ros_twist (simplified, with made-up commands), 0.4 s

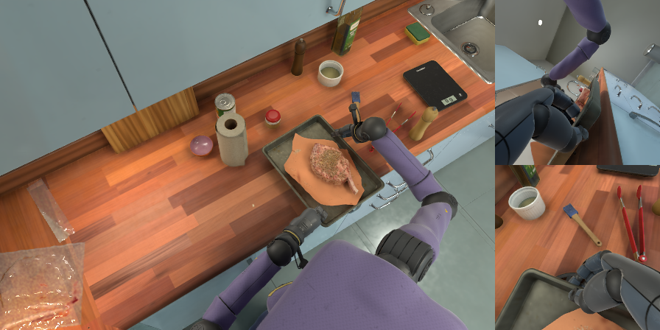R 423 -583 64, 65 37 -66, -19 -76 -62, 0, tips 17 39 104, 26 52 104, 7 52 104. L 303 -309 58, 18 -62 -76, 20 78 -59, 0, tips 17 -33 105, 26 -45 106, 7 -45 106. Camera 194 123 1199, 30 -33 -89, -76 -65 -1

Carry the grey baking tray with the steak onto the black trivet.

right_twist: {linear: {x: 0.062, y: -0.092, z: -0.023}, angular: {x: -0.02, y: 0.00, z: 0.03}}
right_gripper: {position: 0.000}
right_thumb: {thumb_x: 0.000, thumb_y: -0.003, thumb_z: 0.000}
right_index: {index_x: 0.000, index_y: -0.002, index_z: -0.003}
right_middle: {middle_x: 0.000, middle_y: -0.002, middle_z: -0.003}
left_twist: {linear: {x: 0.049, y: -0.097, z: -0.024}, angular: {x: 0.00, y: 0.02, z: 0.03}}
left_gripper: {position: 0.000}
left_thumb: {thumb_x: 0.000, thumb_y: 0.000, thumb_z: 0.000}
left_index: {index_x: 0.000, index_y: 0.000, index_z: 0.000}
left_middle: {middle_x: 0.000, middle_y: 0.000, middle_z: 0.000}
